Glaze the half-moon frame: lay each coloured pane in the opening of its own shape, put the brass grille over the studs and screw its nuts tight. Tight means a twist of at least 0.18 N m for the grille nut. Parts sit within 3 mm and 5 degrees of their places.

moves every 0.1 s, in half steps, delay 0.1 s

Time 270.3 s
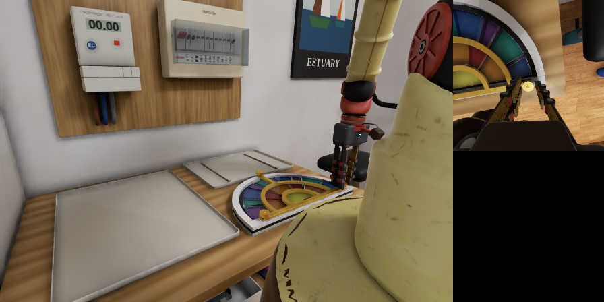C517 R592573423501600499581500559032e574420363

R499496498500386500500
R501496497500386500500
R501496497500386500500
R501498497500386500500
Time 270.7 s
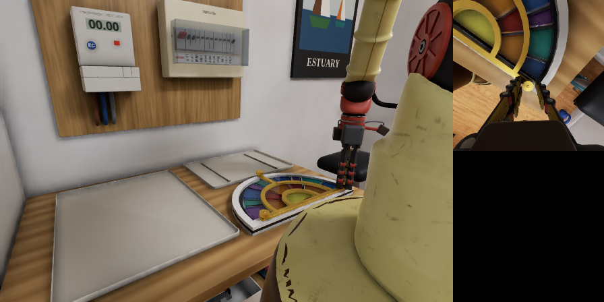C517 R592573423500600500502500600032e574420363

R499496498500386500500
R499496498500386500468
R501496497500386500500
R500496496500394500500
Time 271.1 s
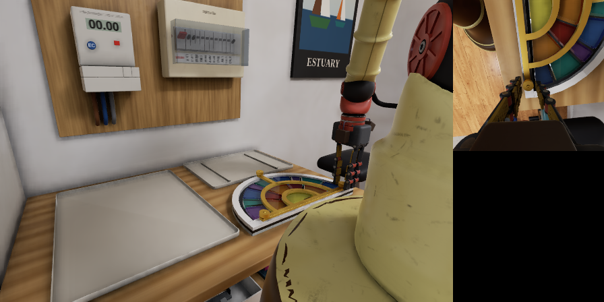C517 R592573424501600500428501569032e574420363

R500496496500432500500
R501496497500474500500
hold
hold
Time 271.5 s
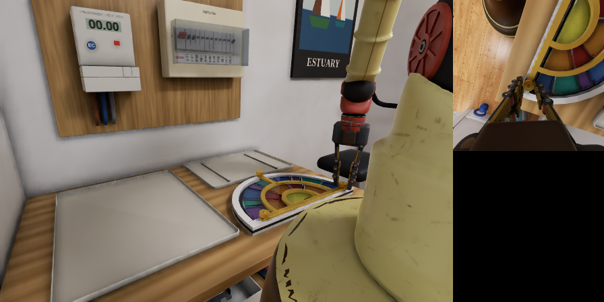C517 R592573423501600500415501553024e574420363

hold
hold
R501496497500546500500
R501496497500590500500
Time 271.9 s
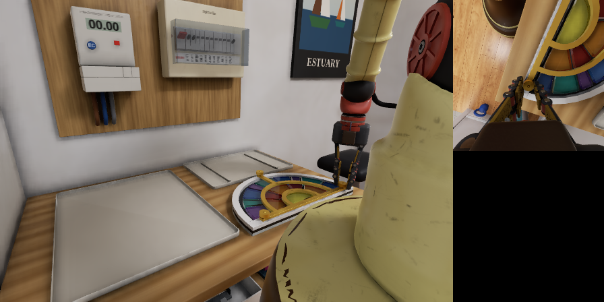C517 R592573423501600500429501570023e574420363

R501496497500612500500
R501496497502614499500
R501496497502614499500
R501496497502614499500
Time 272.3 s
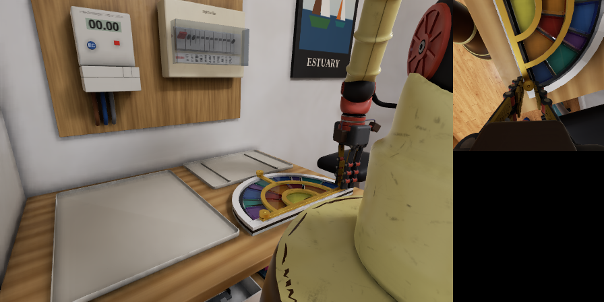C517 R592573423501600499492501600023e574420363

R501496497503614501500
R501496497502614499500
R500496500502614499500
R500496500502616499500
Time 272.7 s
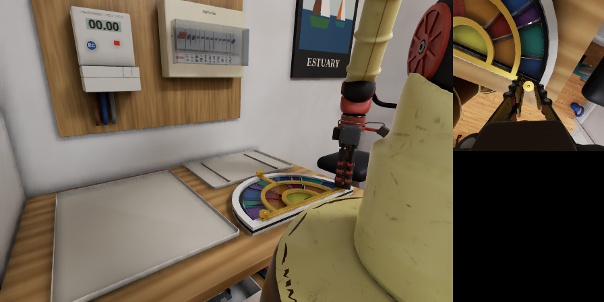C517 R592573423500600499567500574023e574420363

R502496499502616499500
R502496499502614499500
R502496499502614499500
R502496499502614499500
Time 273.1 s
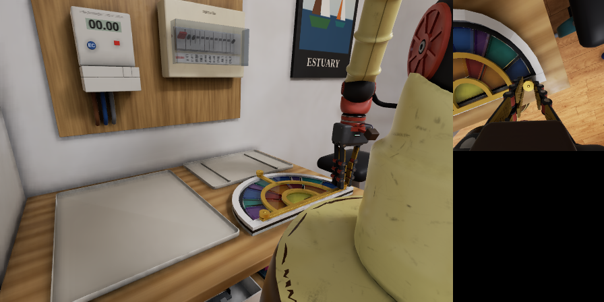C517 R592573423500600499600500490023e574420363

R502496499502614499500
R502496499502614499500
R502496499502614499500
R502496499502616499500
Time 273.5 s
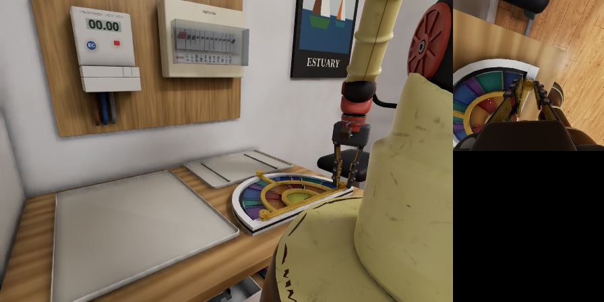C517 R592573423500600499561500421023e574420363

R502496499501616497500
R502496499501614497500
R502496499502614499500
R502496499502616499500
